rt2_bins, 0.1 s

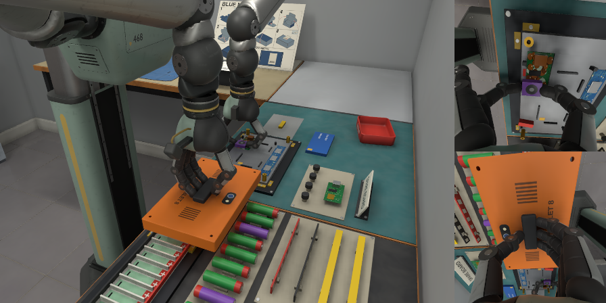R 414 -266 95, 1 1 -100, -100 0 -1, 18, tips 0 -19 145, 23 17 146, 0 17 146, -23 17 146. L 363 30 14, -1 0 -100, 100 0 -1, 26, tips 0 24 128, 23 -98 133, 0 -20 131, -23 -98 133. Base. Camera 669 -722 467, -36 79 -50, 91 41 -1

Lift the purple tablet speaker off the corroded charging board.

0 128 128 128 128 128 128 248 128 128 128 128 128 128 128 128 128 128 128 128 128 128 129 128 129 128 234 128 128 128 128 130 129 128 128 128 128 130 130 128 128 128
